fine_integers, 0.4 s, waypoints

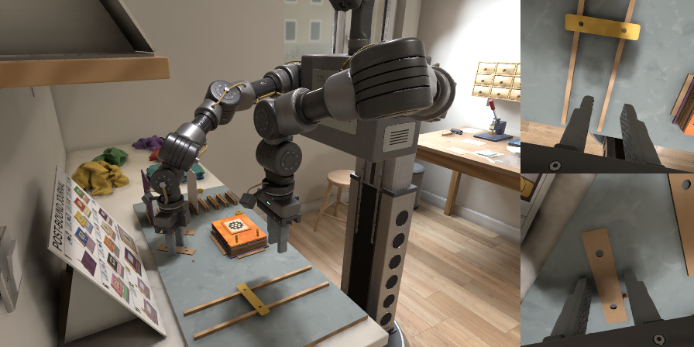R 633 -31 844, 0 0 -100, -67 -74 0, 36. L 456 225 948, 0 0 -100, 0 -100 0, 31. Base. Camera 790 785 1371, -43 -83 -36, -88 47 -1
63259,-3056,84404,29321,-11225,70,3602,45602,22550,94775,31400,58,76,3077,0,0,0

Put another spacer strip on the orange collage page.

63259,-3056,84204,29359,-11383,-59,2,45525,22484,94777,31403,56,73,3076,-1,-6,-11
